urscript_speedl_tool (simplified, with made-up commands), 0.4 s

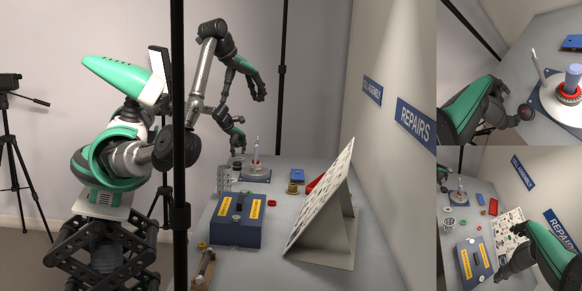R 68 206 1222, 0 100 -1, 86 0 51, 96, tips 15 -12 123, 21 106 124, 4 106 125, -13 107 122, -28 104 102. L 99 556 1818, 4 100 -7, -64 -3 -77, 36, tips 15 -12 124, 15 -81 125, 6 -44 74, -10 -40 66, -22 -39 59. Base. Camera 629, 0 28 96, 100 -1 0

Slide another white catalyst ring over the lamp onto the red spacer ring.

right: speedl(in_tool([0.000, 0.000, 0.000, 0.00, 0.00, 0.00]), a=5)
right: rq_move(0)
right: set_thumb([0.000, 0.000, 0.000])
right: set_index([0.000, 0.000, 0.000])
right: set_middle([0.000, 0.000, 0.000])
right: set_ring([0.000, 0.000, 0.000])
right: set_little([0.000, 0.000, 0.000])
left: speedl(in_tool([0.077, 0.131, 0.018, -0.08, 0.38, 0.60]), a=5)
left: rq_move(160)
left: set_thumb([0.000, 0.000, 0.000])
left: set_index([0.000, 0.000, 0.000])
left: set_middle([0.000, 0.000, 0.000])
left: set_ring([0.000, 0.000, 0.000])
left: set_little([0.000, 0.000, 0.000])
set_base([0.000, 0.000, 0.000])
